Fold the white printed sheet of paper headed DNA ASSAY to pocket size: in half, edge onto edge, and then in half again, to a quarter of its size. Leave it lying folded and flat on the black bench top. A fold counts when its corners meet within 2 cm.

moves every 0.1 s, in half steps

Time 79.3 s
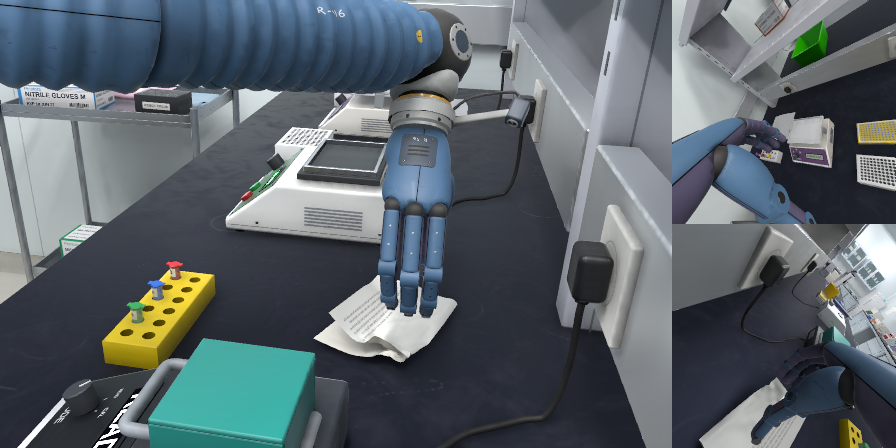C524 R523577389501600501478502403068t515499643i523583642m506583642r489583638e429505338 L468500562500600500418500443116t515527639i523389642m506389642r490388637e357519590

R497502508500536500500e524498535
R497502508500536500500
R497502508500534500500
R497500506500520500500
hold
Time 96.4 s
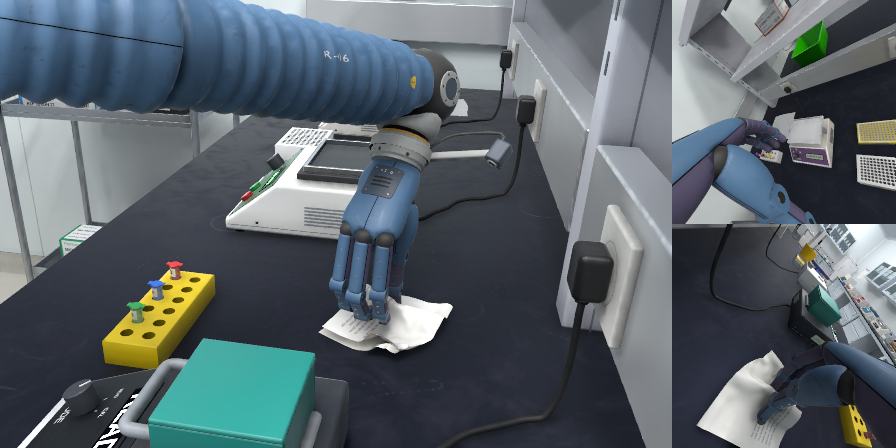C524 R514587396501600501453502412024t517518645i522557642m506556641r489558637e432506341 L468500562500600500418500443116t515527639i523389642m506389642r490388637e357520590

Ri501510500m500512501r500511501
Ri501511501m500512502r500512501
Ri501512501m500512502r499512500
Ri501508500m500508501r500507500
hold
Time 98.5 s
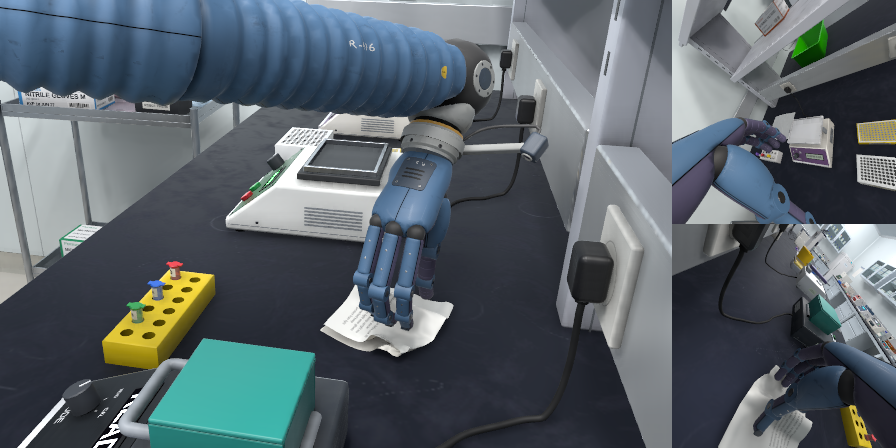C524 R522584392500600500450500413055t516507644i523576642m506577642r490577637e434506345 L468500562500600500418500443116t515527639i523389642m506389642r490388637e357520590

R502516496500504500500e513506520
R500512500e509508516
R497512500500502500500
R499508501
R497504500
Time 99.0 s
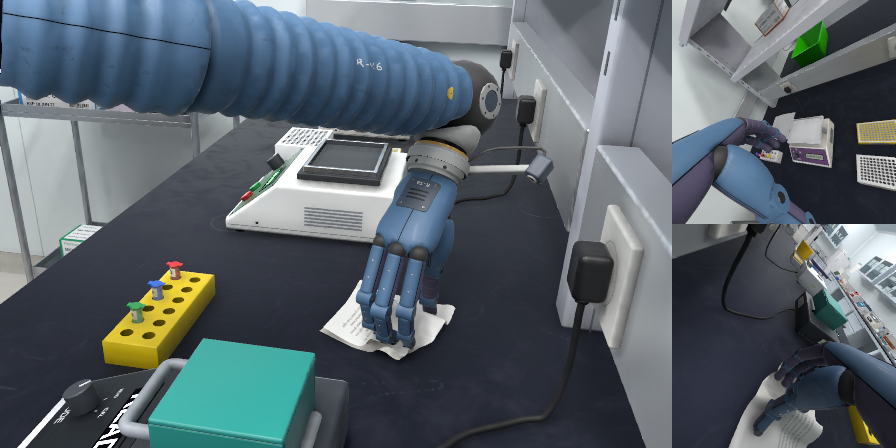C524 R523589391500600500447500415055t516507644i523576642m506577642r490577637e435507347 L468500562500600500418500443116t515527639i523389642m506389642r490388637e357520590

hold
hold
hold
Rt502512501i500489500m500489500r500489500
hold
Ri500491500m500490500r500490500
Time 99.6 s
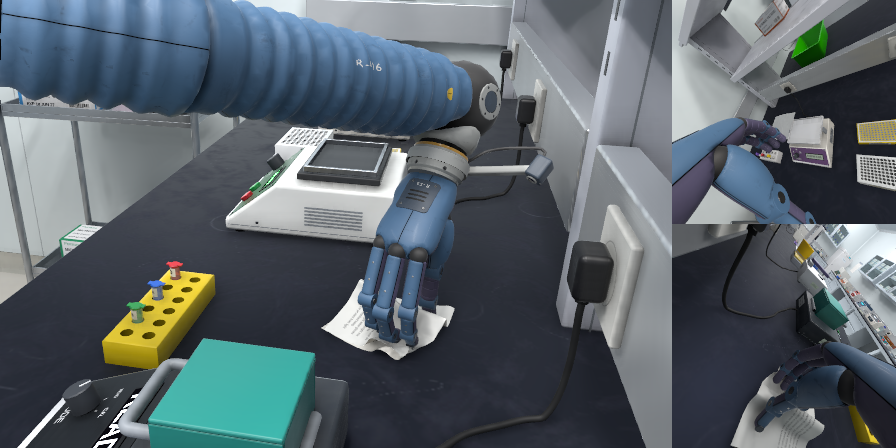C524 R523589392500600501447501415040t517513644i523568642m506568643r490569638e435507347 L468500562500600500418500443116t515527639i523389642m506389642r490388637e357520590

hold
Rt500503500r500499500
hold
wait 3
Rt502515500i501492501m500490500r500491501
hold
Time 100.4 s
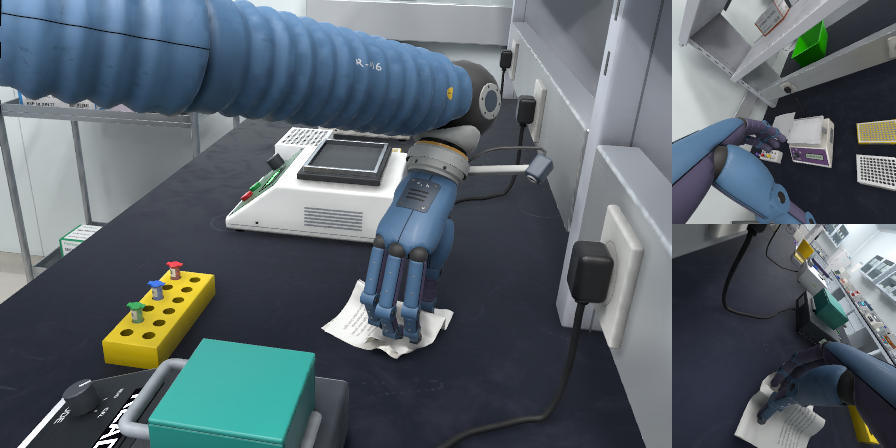C524 R523589392500600501447501415030t517518645i524563643m506563643r490563638e435507347 L468500562500600500418500443116t515527639i523389642m506389642r490388637e357520590

Ri500491500m500490500r500490500
Ri499493499m500494499
Rr500497499
hold
hold
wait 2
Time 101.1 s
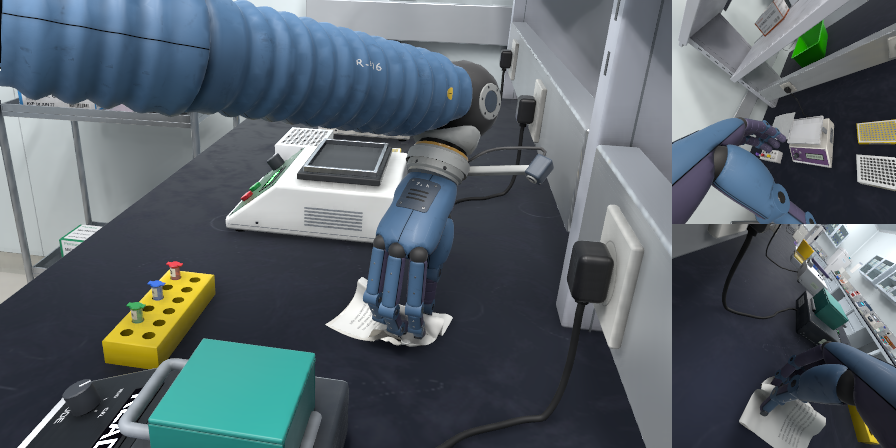C524 R523589392500600501448501415011t519527644i524553643m506553642r490553638e435507347 L468500562500600500418500443116t515527639i523389642m506389642r490388637e357520590

R497482500
R497464500
R496452501
R496452501
R496468501
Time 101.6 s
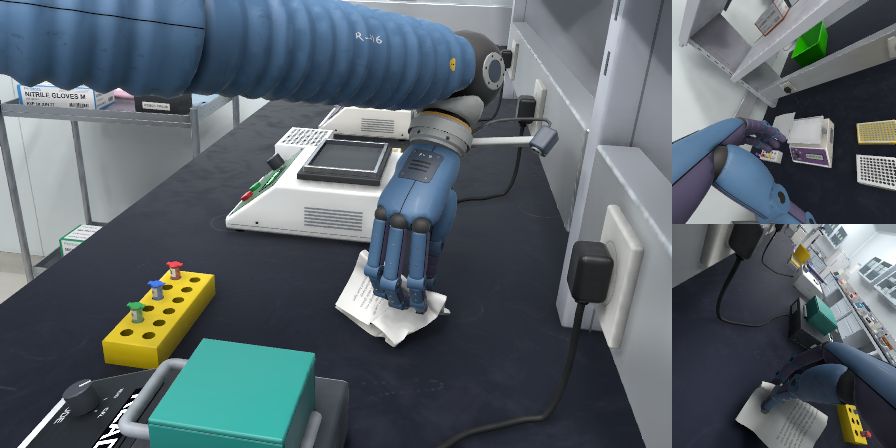C524 R523581391500600501448501415008t519530644i524553643m506552642r490553638e434505345 L468500562500600500418500443116t515527639i523389642m506389642r490388637e357520590

hold
hold
hold
hold
hold
Rt500502500i499497500m500498500r500498500
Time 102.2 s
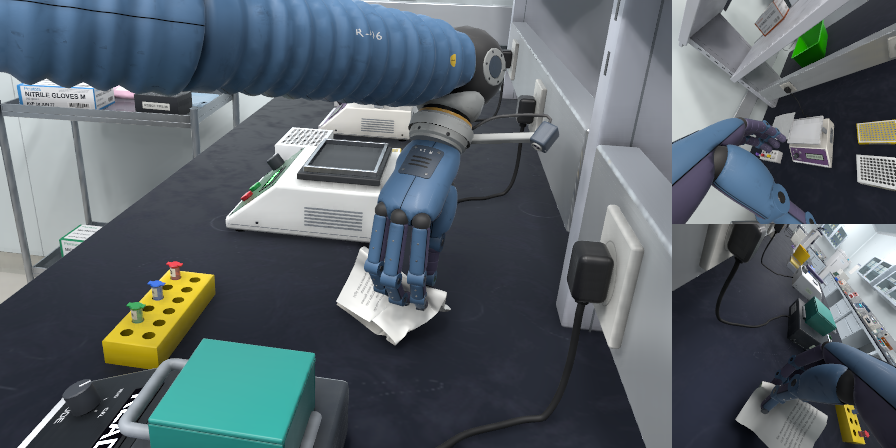C524 R523581391500600501448500415008t519530644i524553643m506552642r490553638e434505345 L468500562500600500418500443116t515527639i523389642m506389642r490388637e357520590

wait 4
R497494500
hold
hold
hold
R498488504513500491500
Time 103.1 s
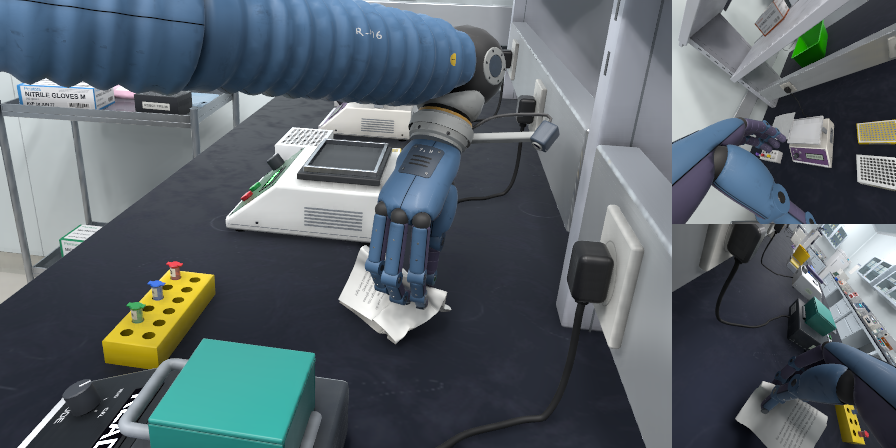C524 R523581391500600501448500415006t519530644i523551643m506551642r490551637e434505345 L468500562500600500418500443116t515527639i523389642m506389642r490388637e357520590

R500480506526500481500
R500476503532500479500
R498478504533500480500e469502455
R500482506533500480500e471498456
R501486507533500480500e468504459
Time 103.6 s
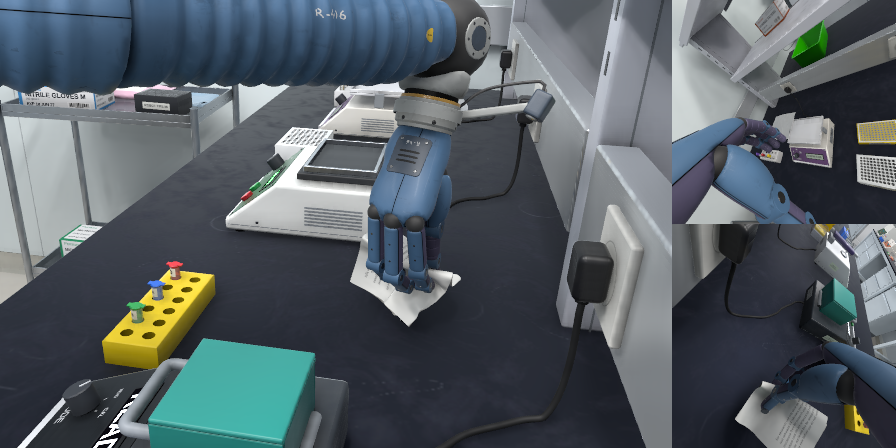C524 R525576394517595527450532419006t519530644i523551643m506551642r490551637e425505332 L468500562500600500418500443116t515527639i523389642m506389642r490388637e357520590

R500490506533500480500
R498490504533500480500
R499494501533500480500
R500494503533500480500
R497498503532500479500
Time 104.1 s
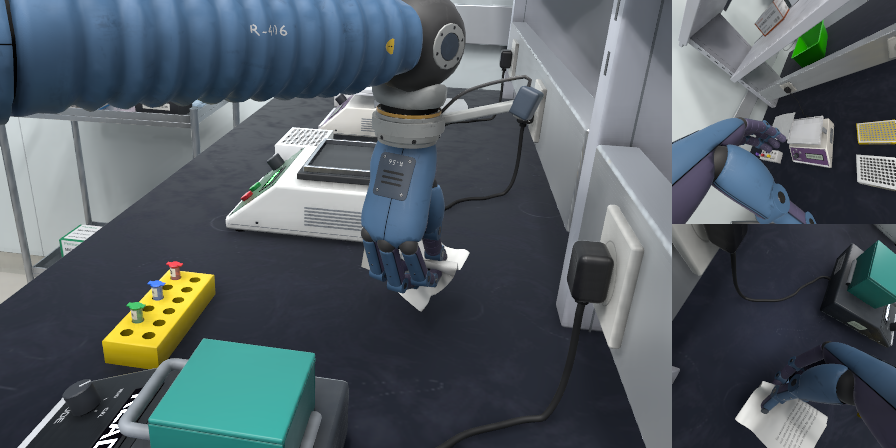C524 R526575397533578554459563434006t519530644i523551643m506551642r490551637e414508320 L468500562500600500418500443116t515527639i523389642m506389642r490388637e357520590

R496500501532498479500
R494506497529498481500
R492510491526500484500
R488518484519500488500
R485520478512500495500
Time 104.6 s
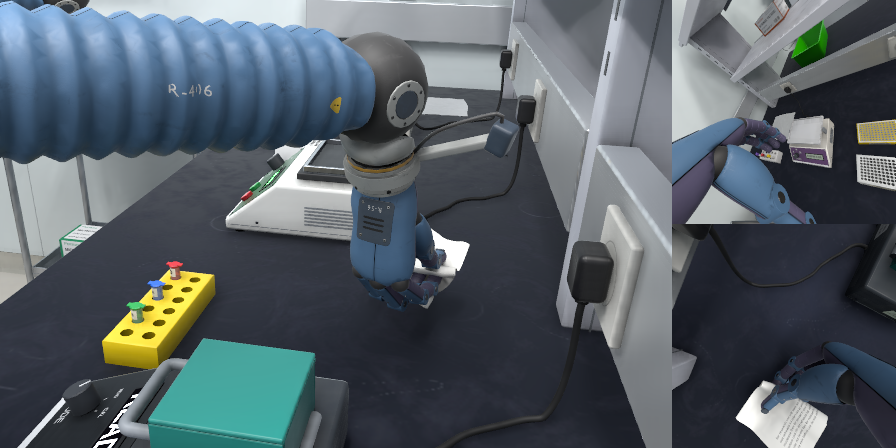C524 R526577396544556570471583452006t519530644i523551643m506551642r490551637e404511310 L468500562500600500418500443116t515527639i523389642m506389642r490388637e357520590

R481522474503500500500
R477522472494500503500
R477520469486500508500
R479516471480500513500
R481512477474500516500
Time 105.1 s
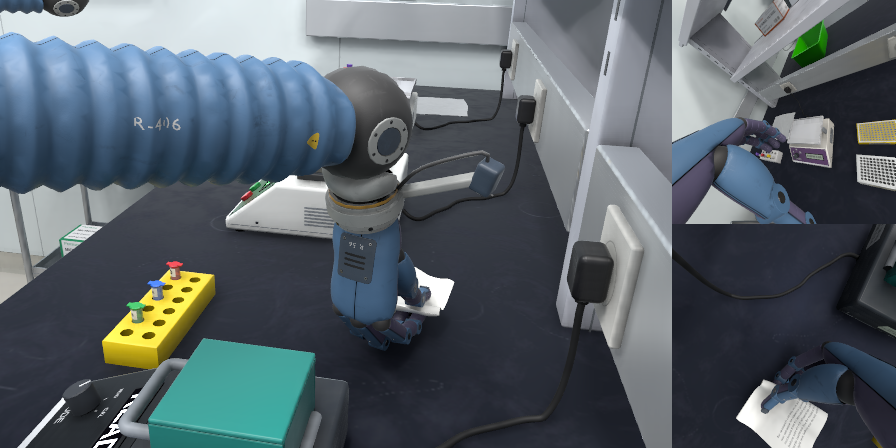C524 R521583388541563566467578446006t519530644i523551643m506551642r490551638e401511308 L468500562500600500418500443116t515527639i523389642m506389642r490388637e357520590

R485508481472500517500
R491502490481500512500
hold
hold
hold
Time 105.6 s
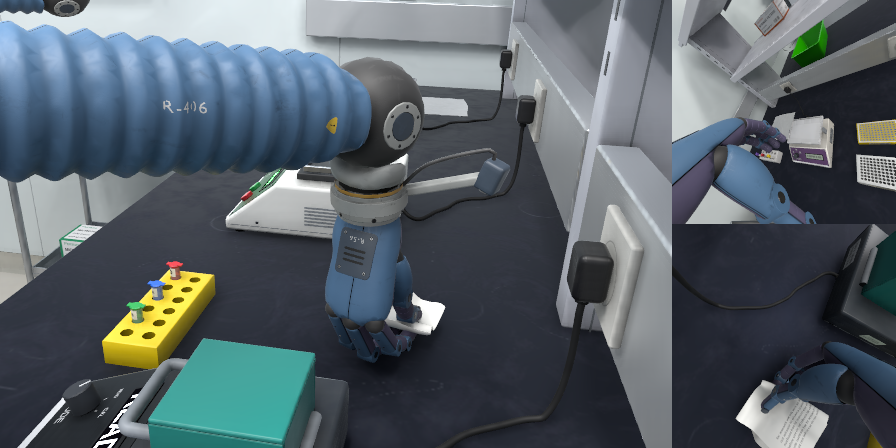C524 R519586385535574557461567437006t519530644i523551643m506550642r490551638e404511310 L468500562500600500418500443116t515527639i523389642m506389642r490388637e357520590

hold
hold
R500496503
hold
hold
hold
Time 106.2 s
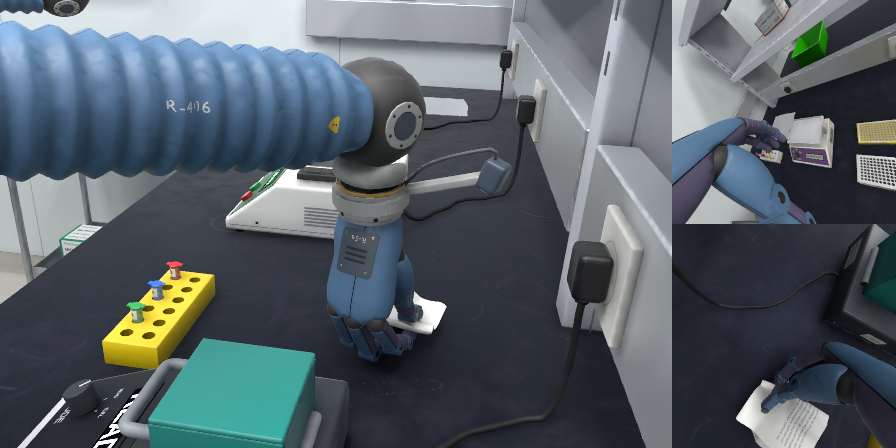C524 R519586385535574557461567437006t519530644i523551643m506550642r490551638e404511310 L468500562500600500418500443116t515527639i523389642m506389642r490388637e357520590

R496496498488500505500
R496496498477500513500
R497496500474500516500
R497498503474500516500
R497498500474500516500
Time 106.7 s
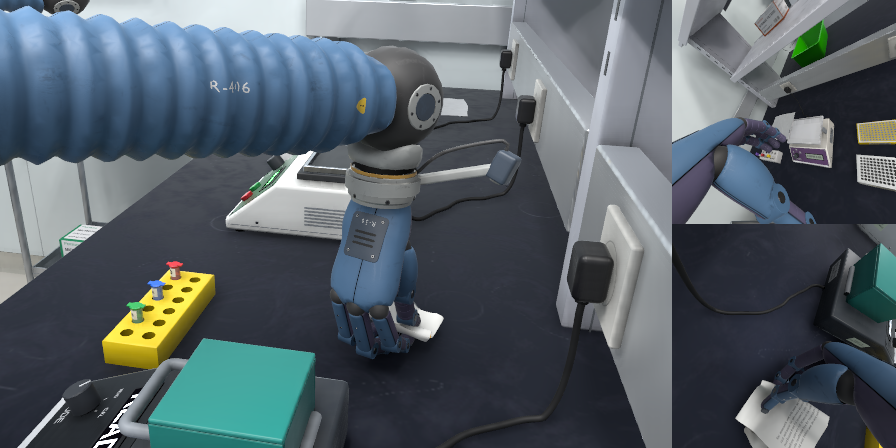C524 R518587384527586543455550426006t519530644i523551643m506550642r490551638e411510316 L469500562500600500418500443116t515527639i523389642m506389642r490388637e357520590

R496496501474500516500e546490544
R497496503474500516500
R499496501474500516500
R499500501483500511500
R499496501
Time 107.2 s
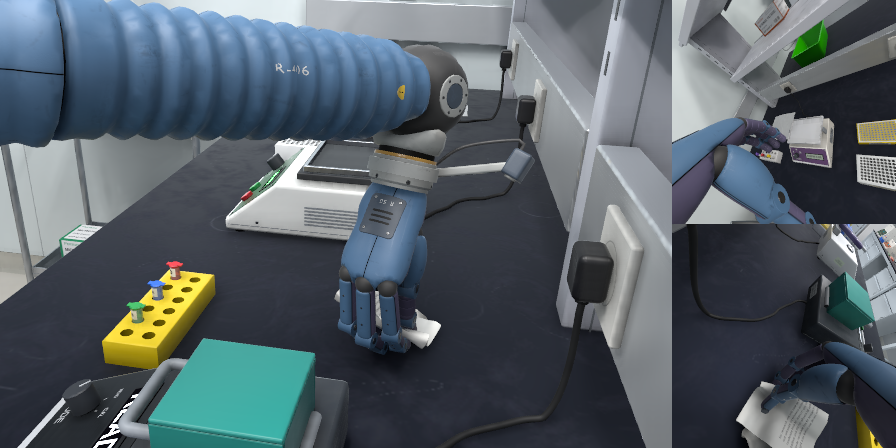C524 R518587383515596524450528418006t519530644i523551643m506551642r490551638e420509326 L468500562500600500418500443116t515527639i523389642m506389642r490388637e357520590

hold
hold
R496496501496500501500t495497500i500505499m500506500r500505500
R497498503493500504500t494493500i500510499m500511500r500509500
R498498504490500507500t494488500i500514499m500514500r500511500
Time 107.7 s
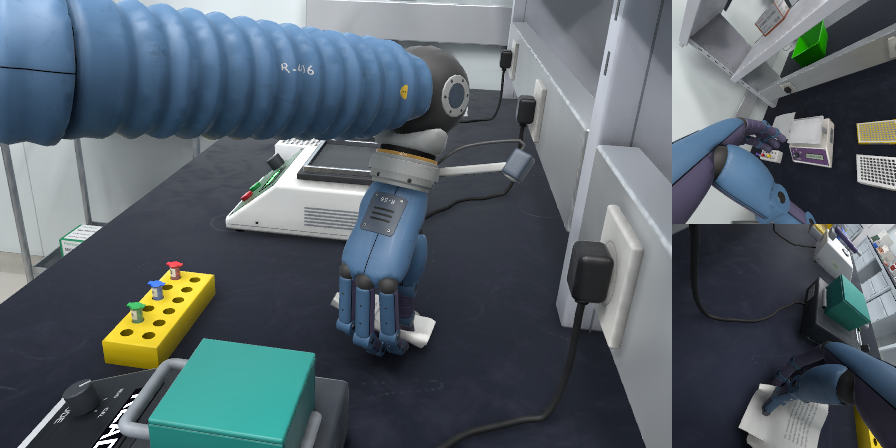C524 R517588383513597521449524417014t515527644i523556642m506557642r490556637e421509327 L468500562500600500418500443116t515527639i523389642m506389642r490388637e357520590

R499498501490500507500t497485499i500511500m500511500r500511500
R497498500490500504500t499483499i500509501m500509500r500511500
R497496500490500504500t501491500
R497496500490500507500t502498500i500503500
R497498500490500507500t502503501
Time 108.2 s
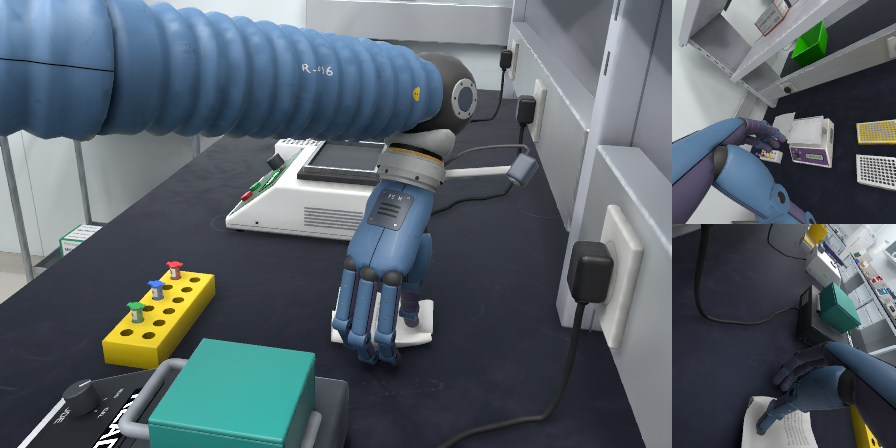C524 R517588383508599512448515416046t513509644i523569643m506570642r490570638e425509331 L468500562500600500418500443116t515527639i523389642m506389642r490388637e357520590

R499498501490500507500t502503500
R497496503490500507500t501502500
R497496503491500505500
R497498500490500504500
R497498500490500504500
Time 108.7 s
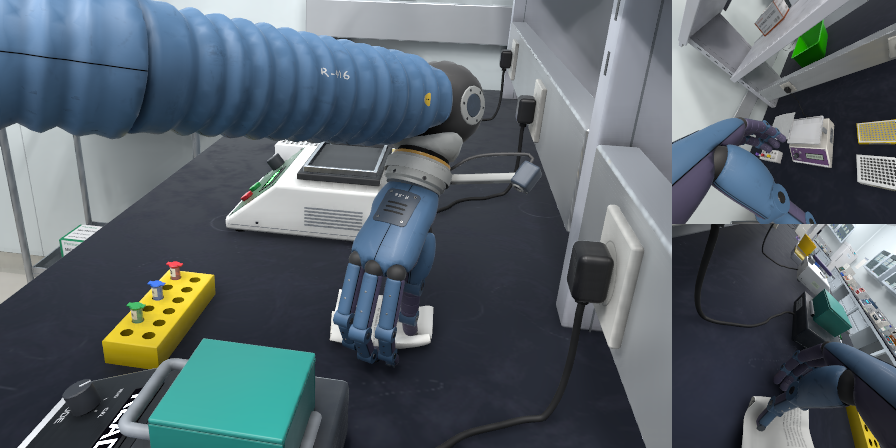C524 R517589382502600504448504415043t515512644i523570642m506570642r490571638e428509336 L468500562500600500418500443116t515527639i523389642m506389642r490388637e357520590

R497498500491500505500
R497498500493500504500
hold
hold
R497486500t500501500
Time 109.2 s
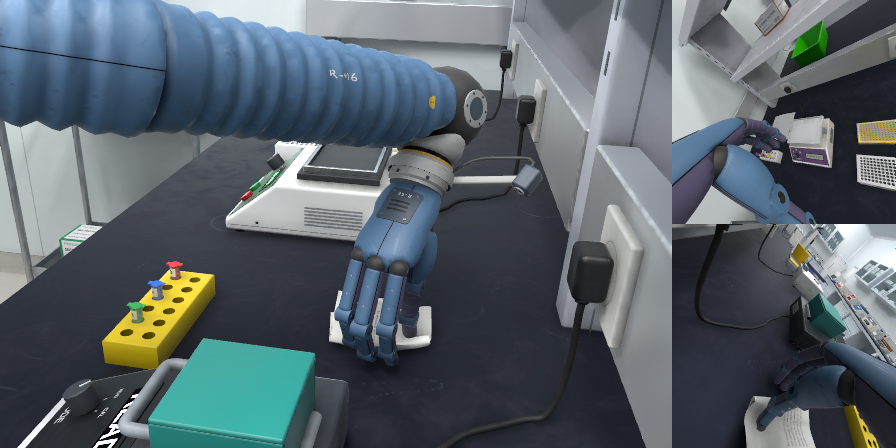C524 R517589382499600498448498415043t515512644i523570642m506570642r490571638e430509338 L468500562500600500418500443116t515527639i523389642m506389642r490388637e357520590

R497474500
R497464503500498500500e503486506
R498460504500494500500e501484504
R501462507500486500500e501490504
R502470511500478500500
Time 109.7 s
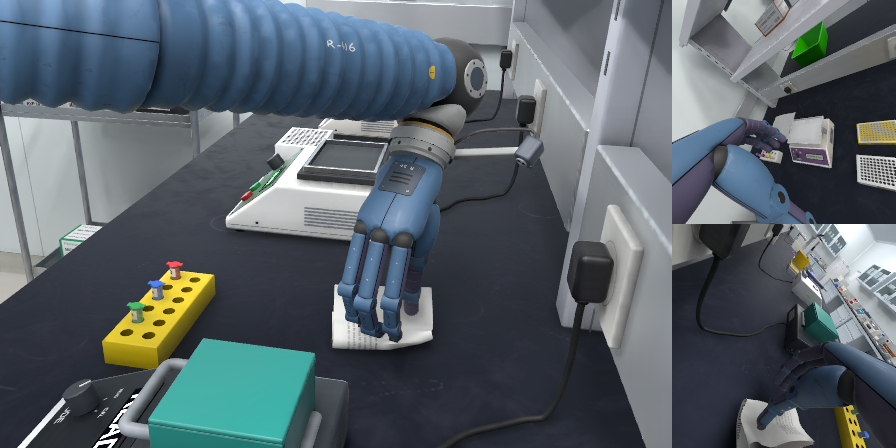C524 R517582382499600498450498413042t515513644i523570642m506570642r490571638e429506337 L468500562500600500418500443116t515527639i523389642m506389642r490388637e357520590

R505474514503470500500
R506480516503466500500
R506482516501464499500
R508482520501462499500
R506482519501462499500
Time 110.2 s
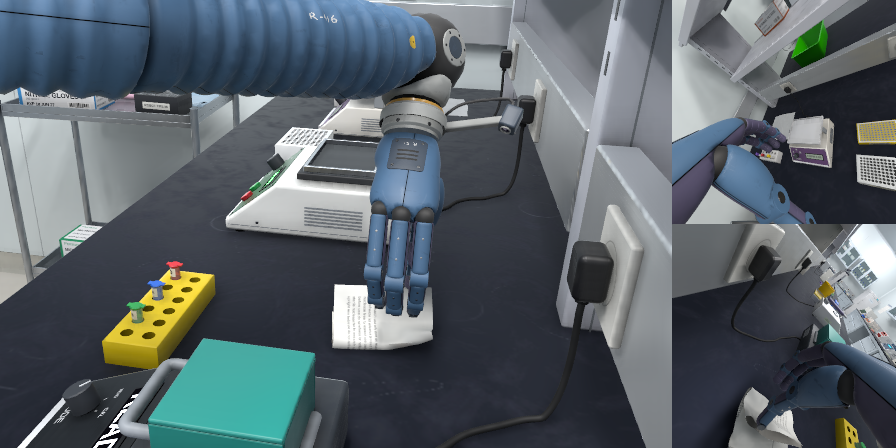C524 R520577387499600500482499402042t515513644i523570642m506570642r490571638e428505336 L468500562500600500418500443116t515527639i523389642m506389642r490388637e357519590

R505484517501466499500
R502490511501480499500
hold
R497496500500498500500
hold
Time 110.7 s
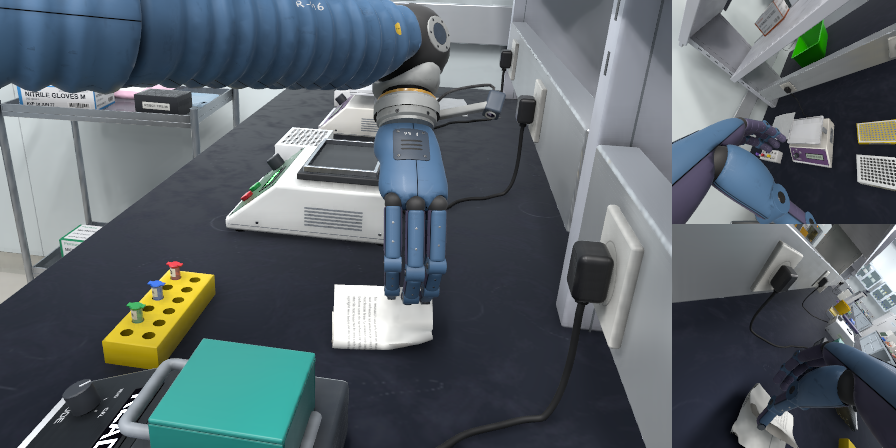C524 R521576389500600500498500400042t515513644i523570642m506570642r490571638e427505335 L468500562500600500418500443116t515527639i523389642m506389642r490388637e357519590

hold
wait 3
R496494498
hold
hold
hold
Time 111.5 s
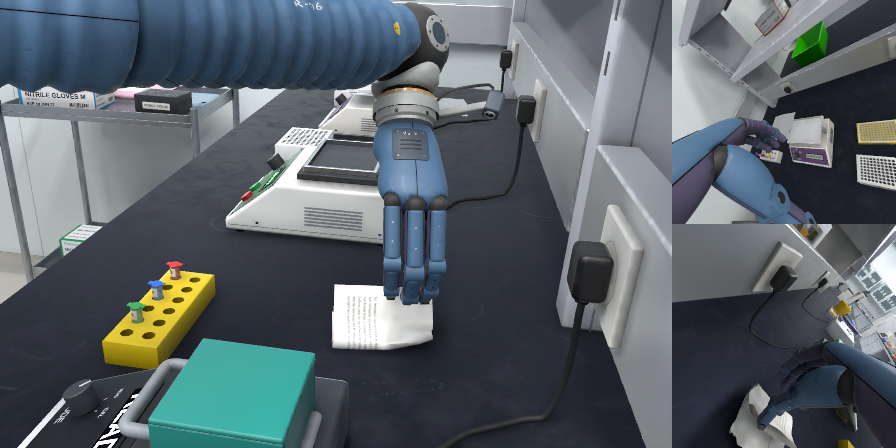C524 R521575389500600500498500400042t515513644i523570642m506570642r490571638e427505334 L468500562500600500418500443116t515527639i523389642m506389642r490388637e357519590

R498504515494500500500t500503500i500497500m500497500r500497500
R499514531489500500500t500509501i500495499m500497499e529498541
R497522532487500498500t500501500i500499500m500499500r500499500e531496542
R499524523492502500500t500499500i500499500m500499500r500499500e520504533
R498528510e516512523
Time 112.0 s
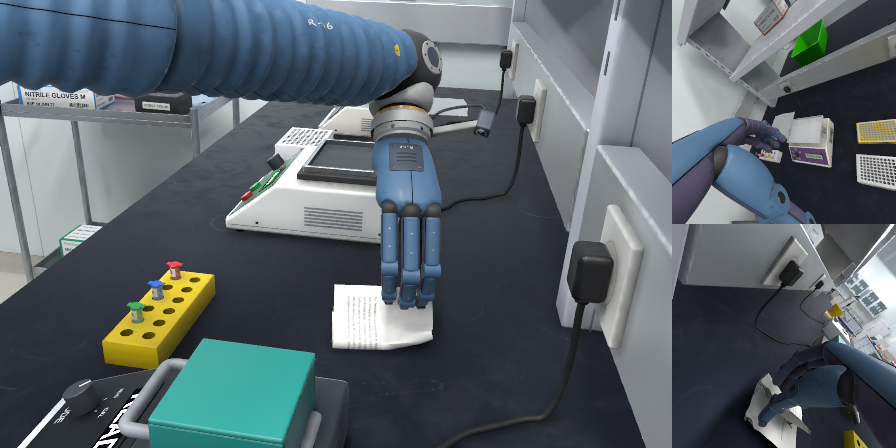C524 R521581394500600493498493400036t515517645i523567642m506568642r490568638e431505340 L469501562500600500418500443116t515527639i523389642m506389642r490388637e357520590

R497528503499500499500e511506517
R496530498e509514513
R497518503e508510512
R496522501e509514513
R499510501e508508512
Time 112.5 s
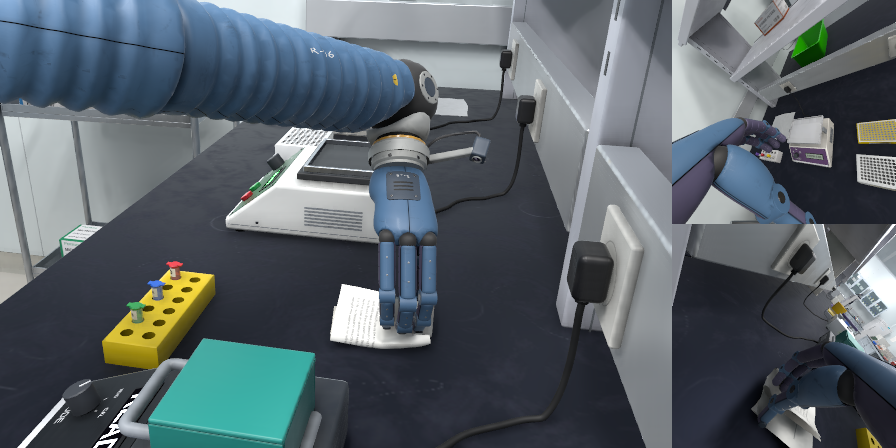C524 R521589395500600492498492400036t515516645i523566642m506567642r490568637e432507342 L468500562500600500418500443116t515527639i523389642m506389642r490388637e357520590

R497504500e508504512
hold
hold
hold
Ri500492500m500491500r500491500
hold
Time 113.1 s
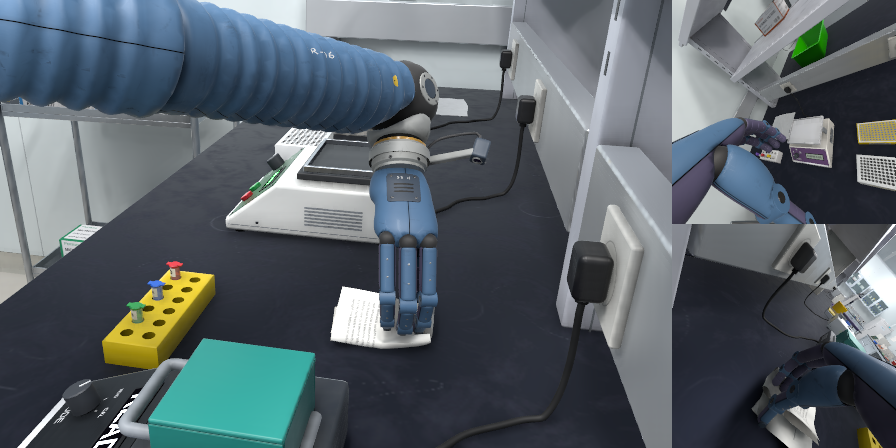C524 R521589395501600492498492400036t515516644i523566642m506567642r490567638e432507342 L468500562500600500418500443116t515527639i523389642m506389642r490388637e357520590

hold
hold
hold
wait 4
R497502497508500500500
R496502496517500501500
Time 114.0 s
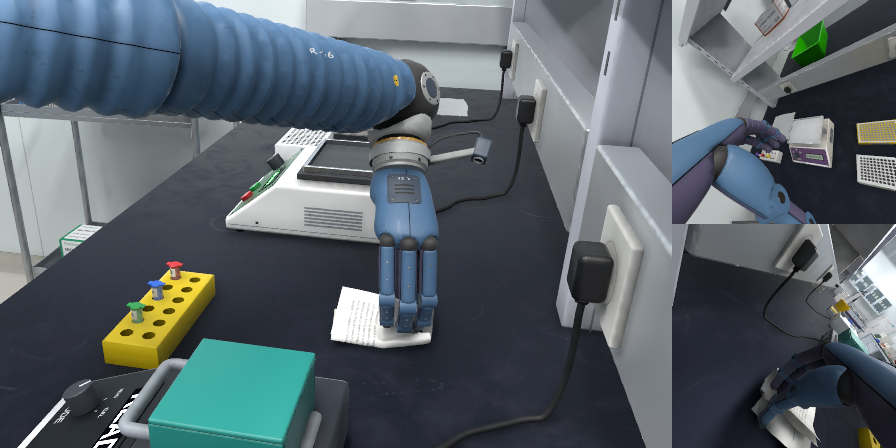C524 R521589394500600497498497400028t515515644i523559642m506558642r490559637e432507341 L468500562500600500418500443116t515527639i523389642m506389642r490388637e357520590

R496502496514500501500
hold
Rt500501500
hold
Ri500492500m500491500r500491500
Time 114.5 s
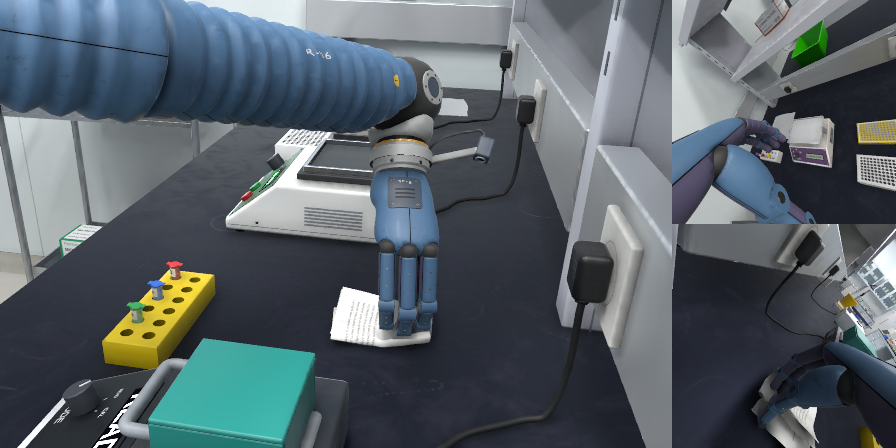C524 R521589394500600501498501400028t515515644i523559642m506558642r490558638e430507339 L468500562500600500418500443116t515527639i523389642m506389642r490388637e357520590

hold
Ri500492500
Ri500495500
hold
hold
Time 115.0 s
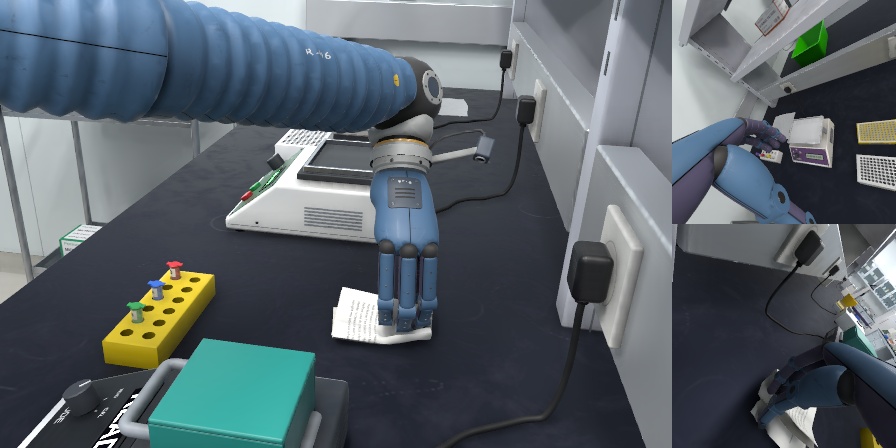C524 R521589394500600501498501400021t515515644i523551643m506550642r490550637e430507339 L468500562500600500418500443116t515527639i523389642m506389642r490388637e357520590

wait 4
R497486500t500508500i499513499m500515500r500510500
R497472500t500507500i499517498m500518499r500510499
R497462497t500506500i499515499m500514500r500511500
R496460493t500499500i500503500m500502500r500507500
R495462486
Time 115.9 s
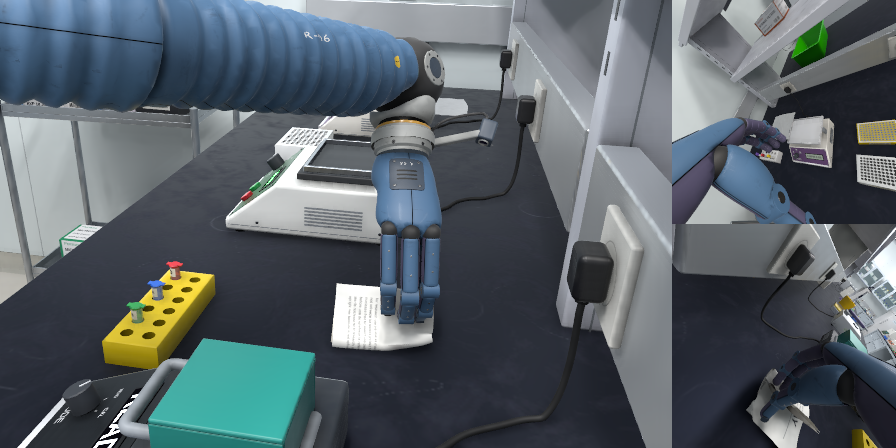C524 R521583393500600501498501400030t515522644i522567642m506566642r490562637e429506337 L468500562500600500418500443116t515527639i523389642m506389642r490388637e357520590

R497464481i501497501
R497468473m500499500
R497474470i500499500e493490490
R497484479e497492497
Re501500504
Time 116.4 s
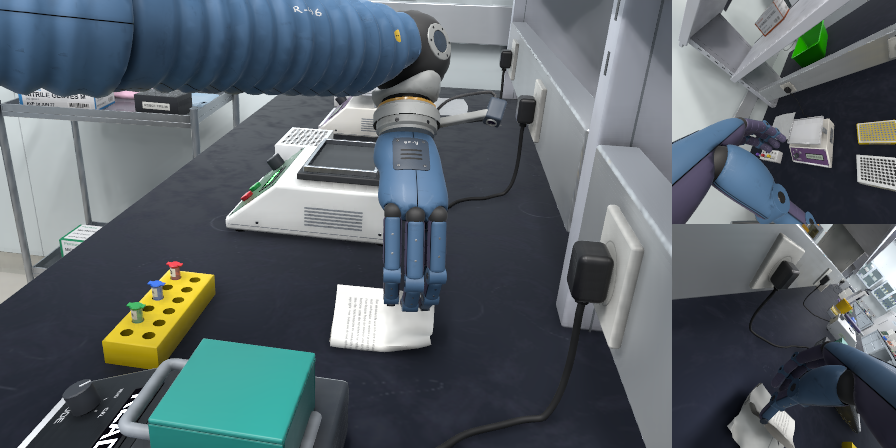C524 R521577387500600501498501400029t515520644i523563642m506564642r490564637e426504333 L468499562500600500418500443116t515527639i523389642m506389642r490388637e357519590

hold
hold
hold
R499508499499504499500t500501500i500499500m500499500r500499500
R503522497499508499500t500503500r500498500
